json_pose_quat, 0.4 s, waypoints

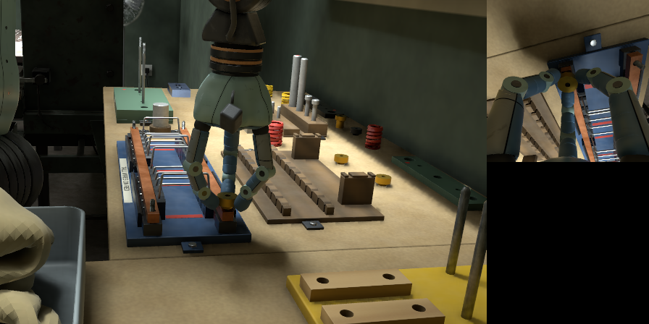R 284 -112 58, 0 0 -100, -71 70 0, 22, tips 0 -19 148, 16 10 147, -16 9 147. Base. Camera 131 -752 304, 25 92 -30, 97 -24 7
{"arm": {"position": [0.284, -0.112, 0.058], "rotation": [0.002, 0.388, -0.922, 0.001], "gripper": 0.022, "thumb": [0.000, -0.019, 0.148], "index": [0.016, 0.010, 0.147], "middle": [-0.016, 0.009, 0.147]}, "base": [0.000, 0.000, 0.000]}

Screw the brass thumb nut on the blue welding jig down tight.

{"arm": {"rotation": [0.002, 0.363, -0.932, 0.001], "gripper": 0.004, "thumb": [0.000, -0.001, 0.139], "index": [-0.004, -0.001, 0.135], "middle": [0.002, -0.002, 0.136]}}
